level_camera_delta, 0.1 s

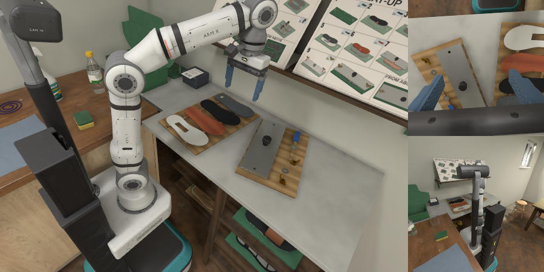R 148 365 619, 0 100 0, -76 0 66, 94. Base. Camera 711, 6 68 73, 100 -8 0

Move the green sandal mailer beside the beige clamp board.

R467510538502487501460 B500500500
